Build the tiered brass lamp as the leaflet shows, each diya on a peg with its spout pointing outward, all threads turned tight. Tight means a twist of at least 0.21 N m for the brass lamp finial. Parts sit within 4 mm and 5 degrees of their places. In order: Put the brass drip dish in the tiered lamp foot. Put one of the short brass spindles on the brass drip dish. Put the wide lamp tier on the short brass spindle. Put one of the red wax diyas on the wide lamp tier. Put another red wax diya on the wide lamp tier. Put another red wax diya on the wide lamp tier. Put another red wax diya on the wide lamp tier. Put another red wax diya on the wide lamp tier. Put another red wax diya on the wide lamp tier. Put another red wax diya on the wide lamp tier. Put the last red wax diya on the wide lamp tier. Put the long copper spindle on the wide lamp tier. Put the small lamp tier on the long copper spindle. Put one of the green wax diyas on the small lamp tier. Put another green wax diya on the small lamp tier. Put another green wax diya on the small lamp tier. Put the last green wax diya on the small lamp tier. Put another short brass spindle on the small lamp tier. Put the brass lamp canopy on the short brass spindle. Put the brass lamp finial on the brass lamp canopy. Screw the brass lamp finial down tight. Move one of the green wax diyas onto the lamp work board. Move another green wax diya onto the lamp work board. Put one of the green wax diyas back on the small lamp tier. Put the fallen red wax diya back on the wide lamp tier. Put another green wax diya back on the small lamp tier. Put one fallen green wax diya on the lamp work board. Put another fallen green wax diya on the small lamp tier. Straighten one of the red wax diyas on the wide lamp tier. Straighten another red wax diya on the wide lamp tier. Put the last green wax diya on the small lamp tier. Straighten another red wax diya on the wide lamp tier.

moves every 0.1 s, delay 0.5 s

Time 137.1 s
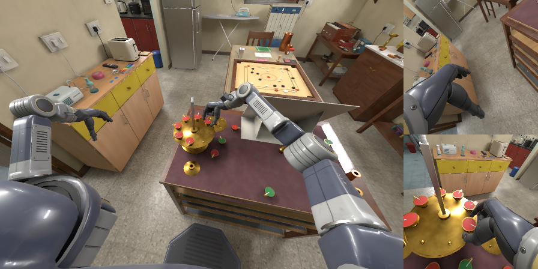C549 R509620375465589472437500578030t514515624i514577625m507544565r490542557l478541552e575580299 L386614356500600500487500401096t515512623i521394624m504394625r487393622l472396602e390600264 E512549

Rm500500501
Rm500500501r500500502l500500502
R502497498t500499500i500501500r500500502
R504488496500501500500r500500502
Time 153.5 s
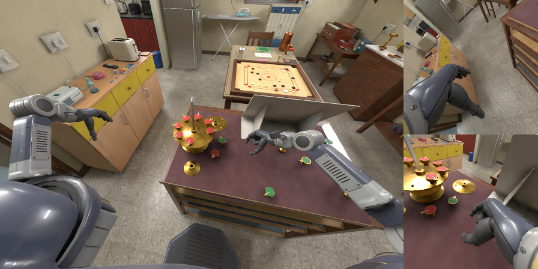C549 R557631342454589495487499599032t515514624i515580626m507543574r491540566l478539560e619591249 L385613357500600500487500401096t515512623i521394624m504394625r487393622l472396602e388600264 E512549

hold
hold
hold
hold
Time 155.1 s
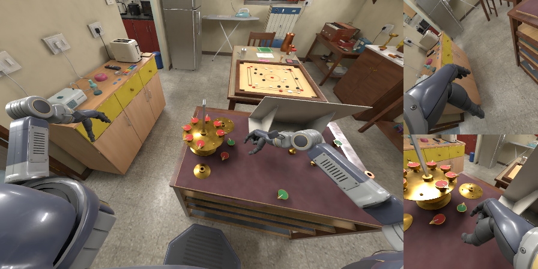C549 R554631344455589493484500599032t515514624i515580626m507543574r491540566l478539560e619591252 L382614353500600500490500400096t515512623i521394624m504394625r487393622l472396602e389600261 E510549

hold
hold
hold
hold
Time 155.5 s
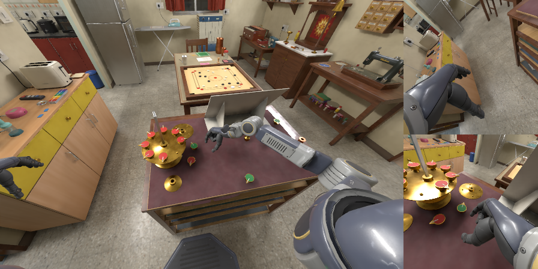C546 R504632355462589475445500584032t515514624i515580626m507543574r491540566l478539560e600592298 L342614294500600500531500405096t515512623i521394624m504394625r487393622l472396602e385601212 E486546

hold
hold
R493501493500499500500t500499500i500501500
R485503485500498500500
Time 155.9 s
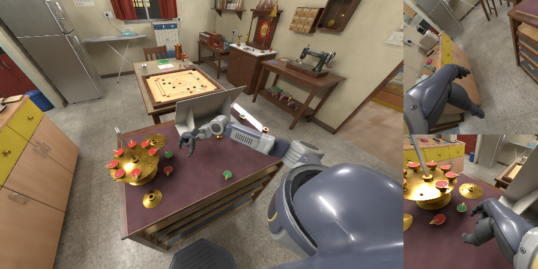C545 R479632353467589468430500572032t515514624i515580626m507543574r491540566l478539560e585593316 L333615262500600500549500413096t515512623i521394624m504394625r487393622l472396602e391601190 E475545

R478505478500497500500
R473506474500496500500e484503509
R471508472500496500500e481503510
R472509473500496500500e480506508
R479510480e484507505
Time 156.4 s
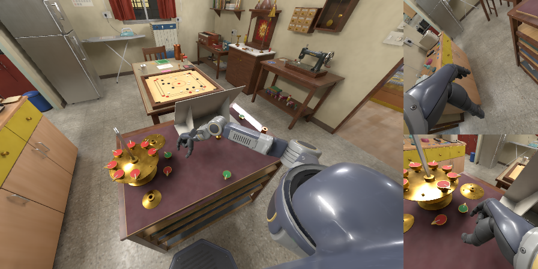C545 R475633350468589468429500570033t515513624i515580626m507543574r491540566l478539560e583593317 L333615261500600500549500413096t515512623i521394624m504394625r487393622l472396602e391601190 E475545

R487511487500498500500
R495507494
hold
hold
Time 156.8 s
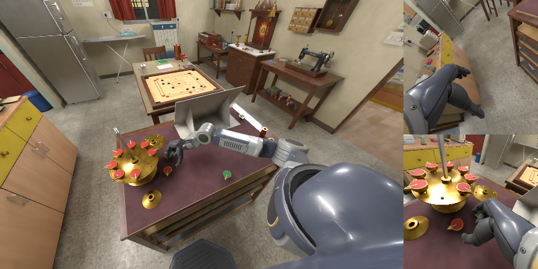C545 R465636340470589466425500567034t515513624i515580626m507543574r491540566l478539560e577594320 L333615261500600500549500413096t515512623i521394624m504394625r487393622l472396602e391601190 E475545

hold
R502505499
R502512499501500501500
R502514499
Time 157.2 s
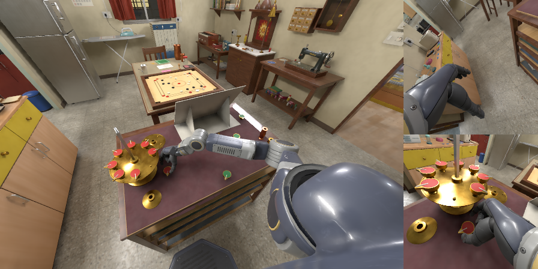C545 R459640335471589465424500565034t515513624i515580626m507543574r491540566l478539560e572597321 L333615261500600500549500413096t515512623i521394624m504394625r487393622l472396602e391601190 E475545

R501512499
R501507499
hold
hold
Rt500504500i500495500
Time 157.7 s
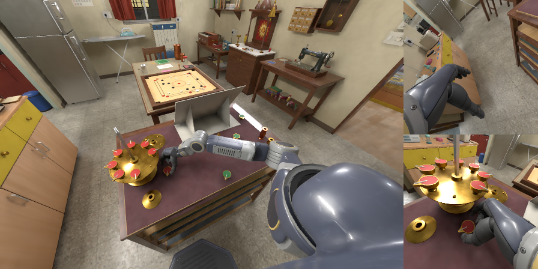C545 R460642335470589466424499565034t515513624i515580626m507543574r491540566l478539560e572598320 L333615261500600500549500413096t515512623i521394624m504394625r487393622l472396602e391601190 E475545

Rt500505500
Rt500505500i500495500
Rt500504500i500494500
Rt500504500i500494500
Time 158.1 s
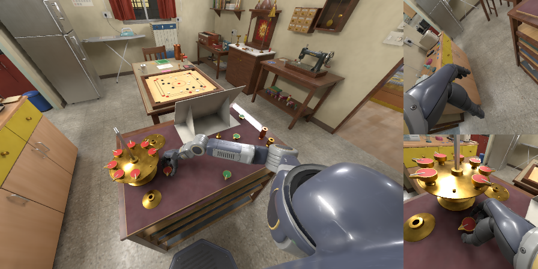C545 R460646335470589466424499565034t515513624i515580626m507543574r491540566l478539560e572600319 L333615261500600500549500413096t515512623i521394624m504394625r487393622l472396602e391601190 E475545

Rt500504500i500494500
Rt500504500i500498500
Rt500503500i501495499
Rt501508499i502490498m500500498r499501498l501501498
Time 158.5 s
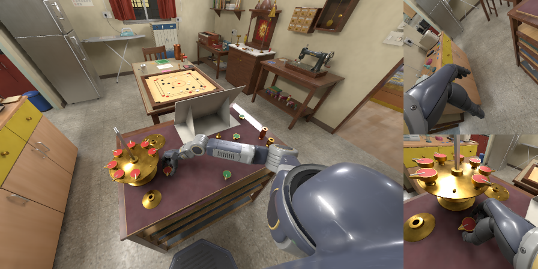C545 R460646335470589466424499565027t515518624i515575626m507543574r491540566l478539560e572600319 L333615261500600500549500413096t515512623i521394624m504394625r487393622l472396602e391601190 E475545

Rt501512497i502485496m500500497r500500497
Rt501513497m500500497l501501497
Rt501514497i501486497m500500497r500500497
Rm500500497r500500497l500500498
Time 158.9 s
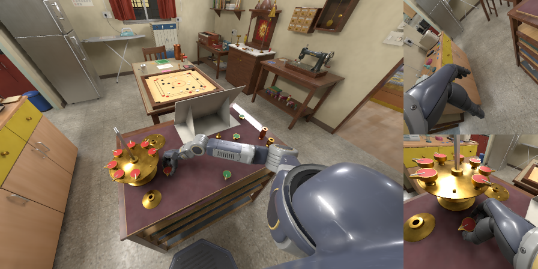C545 R460646335470589466424499565023t515520625i515572626m507543574r491540566l478539560e572600319 L333615261500600500549500413096t515512623i521394624m504394625r487393622l472396602e391601190 E475545

Rm500500497l500500498
Rm500500497r500500497l500500498
R501498500
R501492500m500500497r500500497l500501498
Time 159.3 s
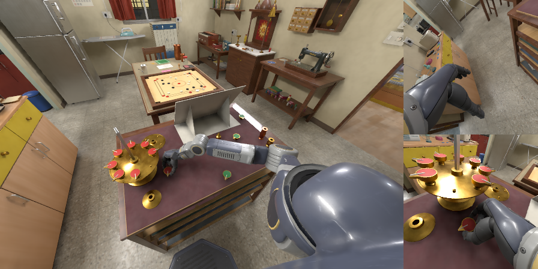C545 R460646335470589466424499565021t515520624i515569625m507543571r490540563l479540557e572600319 L333615261500600500549500413096t515512623i521394624m504394625r487393622l472396602e391601190 E475545

R502485499500501500500
R504474497500502500500m500500497r500501498l500501498e504487506
R507464495500503500500
R513464488500503500500
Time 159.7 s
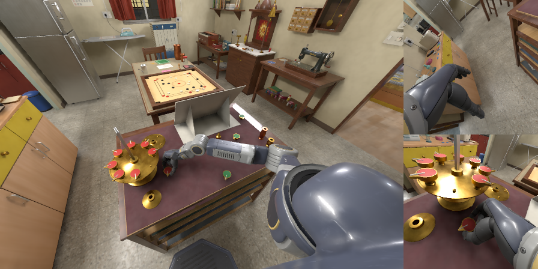C545 R460646335470589466424499565021t515520624i515570625m507543567r490540560l479540555e572600319 L333615261500600500549500413096t515512623i521394624m504394625r487393622l472396602e391601190 E475545

R516467483500501500500m500501499r499501499l500501498
R509469487500493500500
R498469493500485500500
R491473496499482500500m500501499r500501499
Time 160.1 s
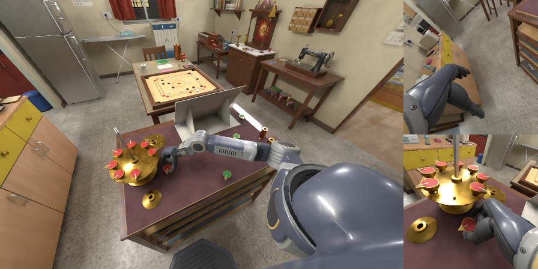C545 R460638335469589466425499566021t515520624i515570625m507543564r490541558l478541553e573598320 L333615261500600500549500413096t515512623i521394624m504394625r487393622l472396602e391601190 E475545

R489477497499481500500e482483516
R490481496500481500500
R491483496500481500500
R491485496500482501500
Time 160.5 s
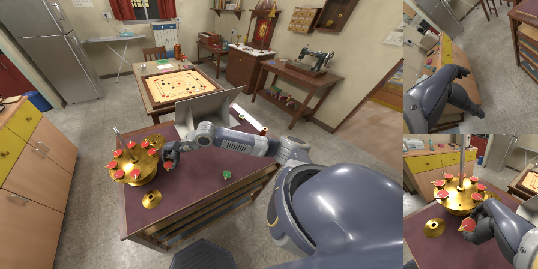C545 R464622329472589464420499560022t515520624i515570625m507544563r490542557l478542551e576590323 L333615261500600500549500413096t515512623i521394624m504394625r487393622l472396602e391601190 E475545

R491487496500482501500
R491489496500482500500
R491489497500481500500
R490489497500481500500
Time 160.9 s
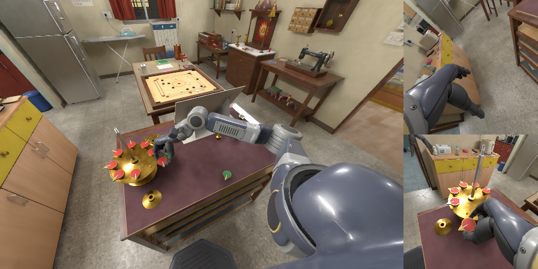C545 R460613327484589457406500535022t515520624i515570625m507545562r490542556l478542551e568584329 L333615261500600500549500413096t515512623i521394624m504394625r487393622l472396602e391601190 E475545

R490491497501482500500e471490507
R489493499501482500500e468488506
R487497501500482500500e464490504
R482508506500483500500
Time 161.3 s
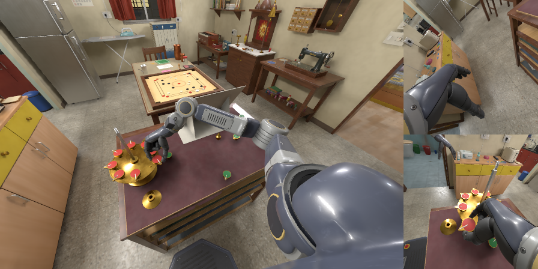C545 R456609326495589455401500511022t515520624i515570625m507545562r490542556l478542551e560583331 L333615261500600500549500413096t515512623i521394624m504394625r487393622l472396602e391601190 E475545

R481520511500486500500
R487524508500491500500
R496521503
R501512501
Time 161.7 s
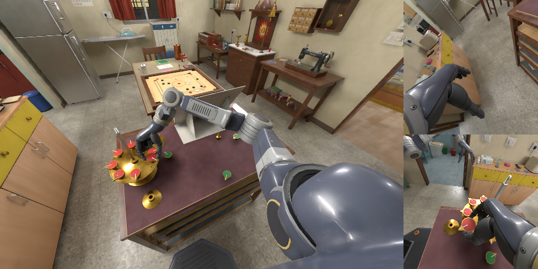C545 R451605326507589456401500483022t515520624i515570625m507545562r490542556l478542551e547579335 L333615261500600500549500413096t515512623i521394624m504394625r487393622l472396602e391601190 E475545

R502504500501500501500
hold
hold
hold
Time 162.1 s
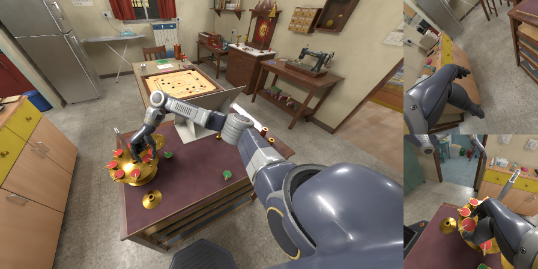C545 R445614329516589457406500466022t515520624i515570625m507545562r490542556l478542551e532579333 L333615261500600500549500413096t515512623i521394624m504394625r487393622l472396602e392601189 E475545

hold
R502505499500499500500
R502512499
R502514498
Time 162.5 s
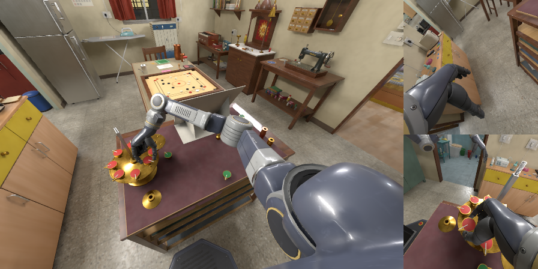C545 R445616329515589458406499465022t515520624i515570625m507545562r490542556l478542551e531580333 L333615261500600500549500413096t515512623i521394624m504394625r487393622l472396602e391601190 E475545

R502512499t501511498i501490498r500501500
Rt500504500i500497500r500501500e499500500
R501501500t500499500i500501500r500499500
Rt500498500i500502500r500499500
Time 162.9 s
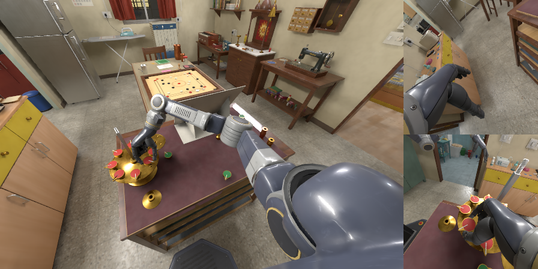C545 R445617329515589458406500465022t515520624i515570625m507545562r490542556l478542551e531580333 L333615261500600500549500413096t515512623i521394624m504394625r487393622l472396602e391601190 E475545

R501500499500499500500t500497500i500503500
Rt500496500i500504500
R501499499500500500500t500494500i500508500m500499505r500500503l500498504
Rt500497500i500506500m500498507r500499503l500499503
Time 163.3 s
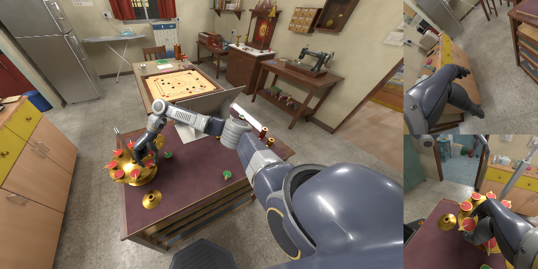C545 R445621329516589458406500465023t515520624i514571626m507545562r490543556l478542551e531582333 L333615261500600500549500413096t515512623i521394624m504394625r487393622l472396602e391601190 E475545

Rm499499509r500499507l501498506
Rl500499502
Ri501500500m500500505l501498503
Rm500500503r500500502l501499503
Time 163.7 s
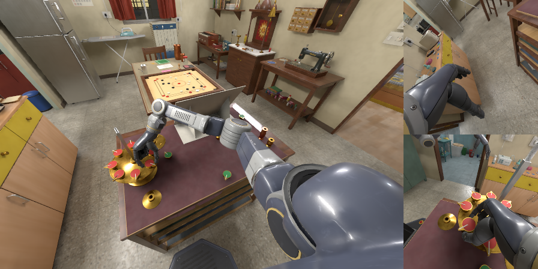C545 R445622329516589458407500464029t515516624i514574626m507545562r490542556l478542551e531582333 L333615261500600500549500413096t515512623i521394624m504394625r487393622l472396602e392601190 E475545

Rr500500502
Rr500500502
Rl500500501
R503498500
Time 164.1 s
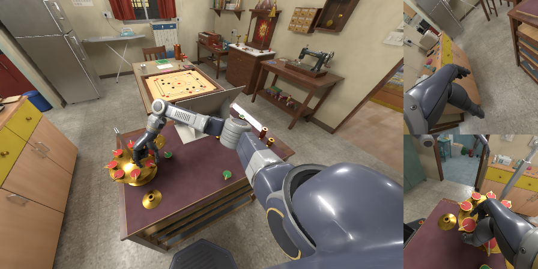C545 R445621329516589458407500464033t515514624i514579626m506544571r490541563l478540556e531582333 L333615261500600500549500413096t515512623i521394624m504394625r487393622l472396602e392601190 E475545

R506488502500502500500r500499501
R512477504499505500500t501504500i500497500
R526477510499510500500i500496500e532495505
R540484516498515500500t500503500e548499503
R547493519497518500500t500504500i500495499
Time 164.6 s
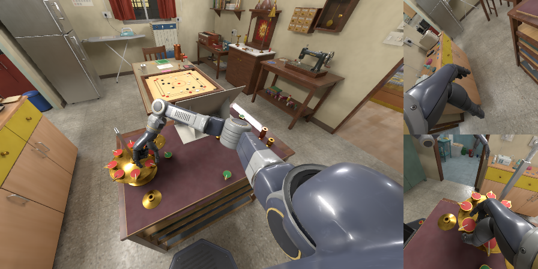C545 R445621329516589458407500464032t515514624i515579626m506543574r490541565l479539559e531582333 L333615261500600500549500413096t515512623i521394624m504394625r487393622l472396602e392601190 E475545

R547500519497519499500t500501500i500500499
R546503518498519499500i500501500
R545503518498518500500e547510484
R546503518497518500500e545508481
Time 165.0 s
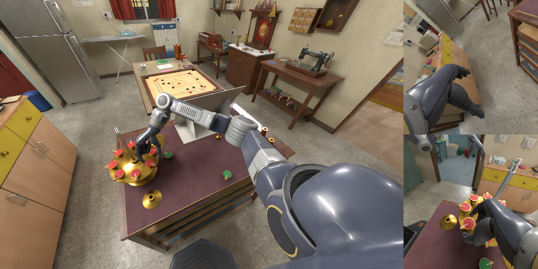C545 R450614331513589456404500472029t515516624i515577626m506543574r490540566l479539559e539580334 L333615261500600500549500413096t515512623i521394624m504394625r487393622l472396602e392601190 E475545

R546504518497518500500e541508478
R546504519498518501500e537509476
R546504518498518501500e534508475
R546504518498518500500e531507474
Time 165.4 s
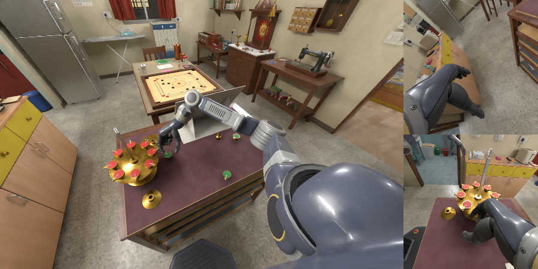C545 R469613339500587451400500500026t515518624i515575625m506543574r490540566l479539559e562585330 L333615261500600500549500413096t515512623i521394624m504394625r487393622l472396602e391601189 E475545

R546504518498518500500e527506474
R546504518498518501500e524507473
R546504517498518501500e521506474
R546504517498518501500e519505474
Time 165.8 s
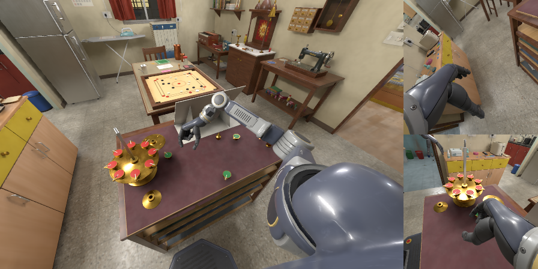C545 R491615349483585450405499531027t515518624i515576626m506543574r490540566l479539559e584590318 L333615261500600500549500413096t515512623i521394624m504394625r487393622l472396602e391601190 E475545

R545503518498519501500e516504475
R545503518499519501500e514503477
R545504517499518501500e512504478
R545504517499518502500e509504480
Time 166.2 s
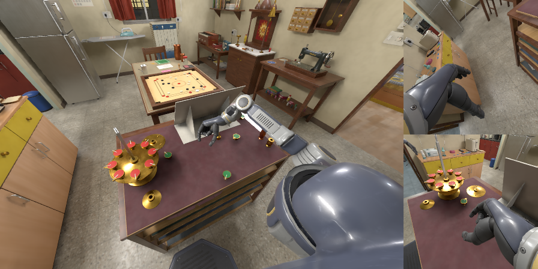C545 R510617357469583454417499556027t515518624i515576626m506543574r490540566l479539559e595593306 L333615261500600500549500413096t515512623i521394624m504394625r487393622l472396602e391601190 E475545

R545504517499518502500e508503482
R545504516499518502500e507502483
R545503516499519502500e505503485
R545503516499519502500e504502487
